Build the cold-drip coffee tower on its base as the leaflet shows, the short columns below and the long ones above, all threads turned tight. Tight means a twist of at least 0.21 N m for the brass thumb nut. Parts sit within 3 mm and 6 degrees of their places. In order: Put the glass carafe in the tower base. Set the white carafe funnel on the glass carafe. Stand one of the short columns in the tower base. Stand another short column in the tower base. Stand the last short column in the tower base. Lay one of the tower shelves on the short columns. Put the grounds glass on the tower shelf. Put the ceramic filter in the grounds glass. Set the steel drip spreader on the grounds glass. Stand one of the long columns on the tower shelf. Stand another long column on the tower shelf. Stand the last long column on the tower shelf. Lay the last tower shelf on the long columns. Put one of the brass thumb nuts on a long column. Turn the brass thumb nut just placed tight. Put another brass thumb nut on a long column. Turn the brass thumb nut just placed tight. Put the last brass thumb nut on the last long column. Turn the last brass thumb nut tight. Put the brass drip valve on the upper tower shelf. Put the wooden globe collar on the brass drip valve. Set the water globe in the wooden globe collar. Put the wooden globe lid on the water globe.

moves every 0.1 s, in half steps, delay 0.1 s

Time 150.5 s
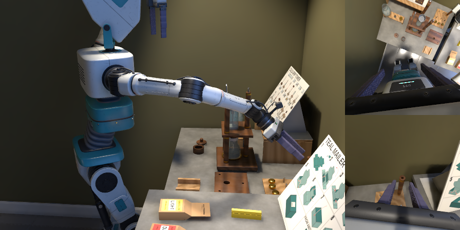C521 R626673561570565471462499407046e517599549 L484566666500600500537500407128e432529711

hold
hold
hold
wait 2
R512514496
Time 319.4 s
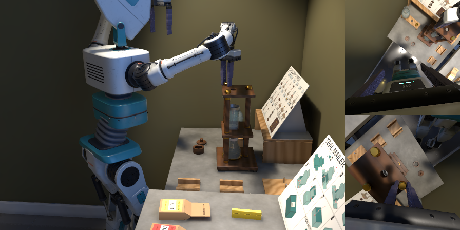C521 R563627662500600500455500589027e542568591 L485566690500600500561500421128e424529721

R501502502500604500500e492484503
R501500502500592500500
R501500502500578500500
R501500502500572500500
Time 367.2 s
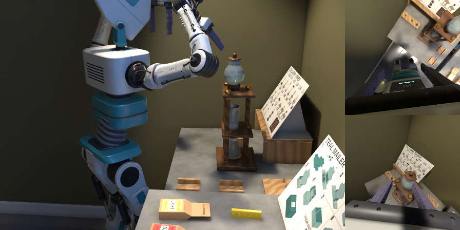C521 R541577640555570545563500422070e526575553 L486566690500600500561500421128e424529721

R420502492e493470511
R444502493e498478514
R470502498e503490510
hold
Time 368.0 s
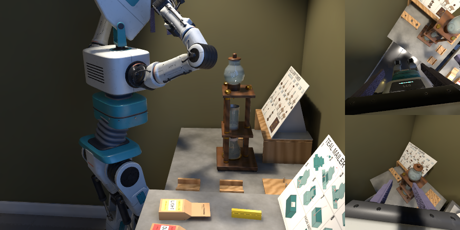C521 R528577638555571545563500423070e526570555 L486566690500600500561500421128e424529721

hold
hold
hold
hold
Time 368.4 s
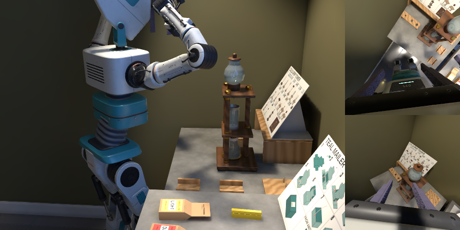C521 R528577638555571545563500423070e526570555 L486566690500600500561500421128e424529721

hold
hold
hold
hold
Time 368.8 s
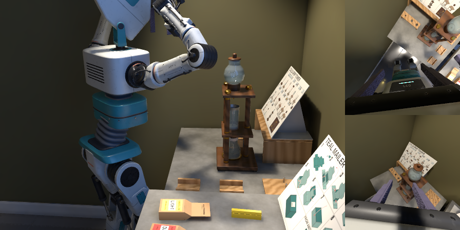C521 R528577638555571545563500423070e526570555 L486566690500600500561500421128e424529721

done
